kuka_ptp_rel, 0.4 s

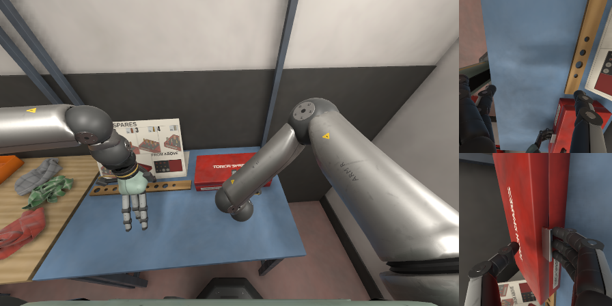R joints 98 -6 -135 113 -73 -60 35, 542 -18 79, 82 7 -56, -56 -5 -83, 54, tips 0 -37 145, 23 35 147, 0 35 147, -23 35 147. L joints 123 58 -122 132 -77 10 -15, 401 285 183, 0 1 -100, 100 9 1, 126, tips 0 76 145, 23 -102 129, 0 -74 146, -23 -102 129. Torso joints 790. Base. Head 0 45. Camera 136 2 669, 70 0 -71, 0 -100 0

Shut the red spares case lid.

R: PTP_REL {A1 0.23, A2 0.55, A3 1.29, A4 3.06, A5 -2.70, A6 1.33, A7 2.58}
R: GRIP(88.2)
R: SET_thumb({thumb_x 0.0, thumb_y -14.2, thumb_z 0.1})
R: SET_index({index_x 0.0, index_y 13.9, index_z 0.1})
R: SET_middle({middle_x 0.0, middle_y 14.0, middle_z 0.1})
R: SET_ring({ring_x 0.0, ring_y 14.0, ring_z 0.1})
